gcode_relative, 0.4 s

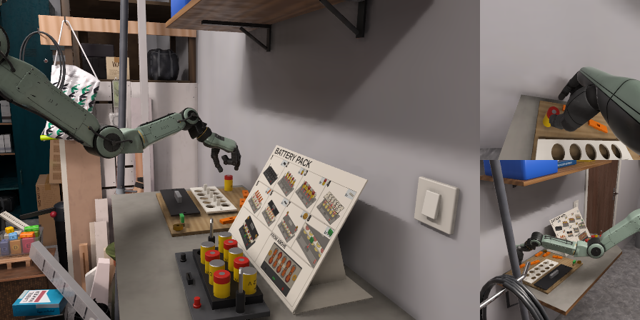R 859 -222 108, 29 1 -96, 48 -87 14, 26, tips 19 25 149, 19 88 150, 8 52 89, -13 49 80. Base. Camera -422 -1006 453, 85 49 -20, 50 -87 2

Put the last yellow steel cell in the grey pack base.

G91 G1 X0.2 Y-0.6 Z-20.2 A0.0 B0.0 C0.0 S25.9
